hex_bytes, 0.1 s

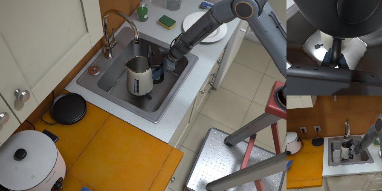R 70 1292 1009, -49 87 -1, 0 2 100, 24. Camera 2189, 1 83 56, 100 -1 0

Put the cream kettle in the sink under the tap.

7AD84C897800800800FF4
